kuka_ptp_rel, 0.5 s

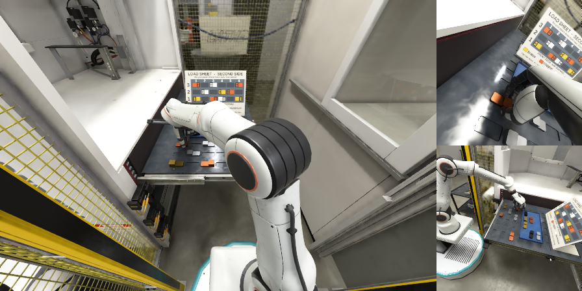R joints -35 18 92 -42 48 41, 639 347 35, -1 4 -100, 100 0 -1, 27, tips 21 42 177, 34 90 178, 9 90 177, -14 61 79, -31 60 72. Torso joints 277. Base. Head 0 42. Camera 25 158 562, 74 0 -67, 0 -100 0

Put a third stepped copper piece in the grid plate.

PTP_REL {A1 0.06, A2 -0.58, A3 -1.69, A4 0.56, A5 2.34, A6 -2.36}
GRIP(33.9)
SET_thumb({thumb_x -0.1, thumb_y -4.1, thumb_z 0.2})
SET_index({index_x 0.2, index_y 3.9, index_z 0.2})
SET_middle({middle_x 0.1, middle_y 3.9, middle_z 0.3})
SET_ring({ring_x 0.5, ring_y 0.2, ring_z 4.0})
SET_little({little_x 0.5, little_y -2.9, little_z 2.9})
